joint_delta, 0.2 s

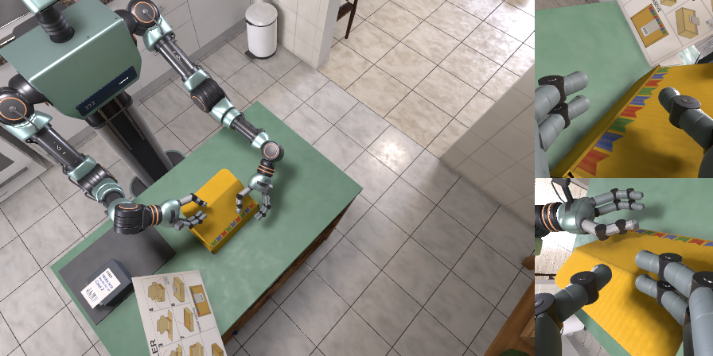R joints 31 -1 95 44 -97 98, 611 -64 257, 31 71 -63, 30 -71 -64, 20, tips 0 -19 145, 12 18 147, -12 18 147. L joints 47 2 39 64 -74 38, 701 55 140, 26 -85 -46, -70 -49 51, 59, tips 0 39 145, 12 -38 146, -12 -38 147. Torso joints 833. Base. Camera 1002 -160 1251, -28 30 -91, 74 67 -1

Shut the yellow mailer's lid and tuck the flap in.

R501499501496498498500t500501500i500500500m500499500 L501501499501500499500t500500500i500500500m500501500 B500500500
